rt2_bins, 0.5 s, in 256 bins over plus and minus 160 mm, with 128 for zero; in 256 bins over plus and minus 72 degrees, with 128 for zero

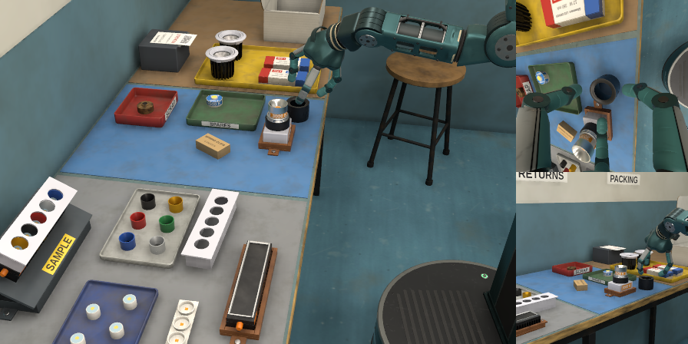R 488 -176 81, 35 -17 -92, -64 67 -36, 69, tips 0 -43 153, 38 22 153, -37 21 153. Base. Camera 574 1067 736, 2 -81 -59, -100 -2 0

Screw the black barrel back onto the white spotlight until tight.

0 136 125 122 142 145 103 145 128 128 128 129 128 128 127 129 128 128 128 128
